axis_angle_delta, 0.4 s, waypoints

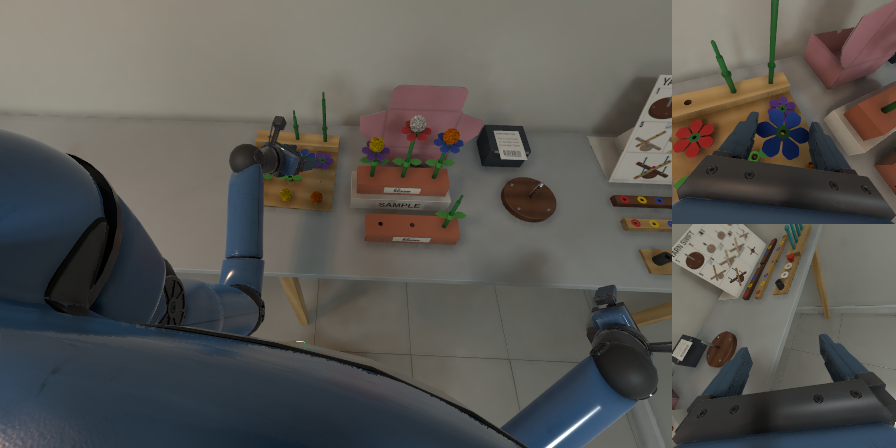R 454 -431 962, 71 -41 -57, -65 -70 -30, 94. L 614 345 915, 75 -18 -63, -24 -97 0, 69. Base. Camera 91 26 1604, 45 19 -87, 39 -92 0

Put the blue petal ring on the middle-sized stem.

right position: 0.0 0.0 0.0
left position: -7.3 -12.3 4.2; rotation: -0.04 -0.03 -1.00 10.0; gripper: 6.6
base: 0.0 0.0 0.0
